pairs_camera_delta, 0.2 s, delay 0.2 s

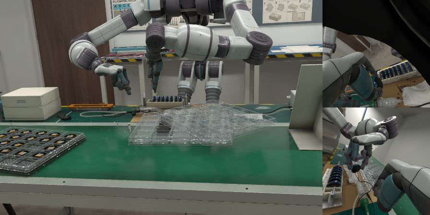R -153 -70 1491, 48 87 9, 60 -25 -76, 0, tips 30 54 100, 26 60 154, 8 54 93. L -34 -106 1516, -7 96 26, 14 27 -95, 21, tips 22 -29 153, 23 -86 155, 8 -56 79. Base. Camera 441, -6 -96 -27

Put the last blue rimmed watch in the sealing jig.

R: position x=+0 y=+0 z=+0 rotation rx=+0.1 ry=+0.0 rz=+0.0 thumb thumb_x=+0 thumb_y=+0 thumb_z=+0 index index_x=+0 index_y=+0 index_z=+0 middle middle_x=+0 middle_y=+0 middle_z=+0 | L: position x=-25 y=+6 z=+72 rotation rx=-0.7 ry=+15.8 rz=+8.7 grip=-15 thumb thumb_x=+1 thumb_y=-12 thumb_z=-2 index index_x=+1 index_y=+11 index_z=-2 middle middle_x=+0 middle_y=+1 middle_z=+1 | base forward=+0 left=+0 turn_left=+0.0
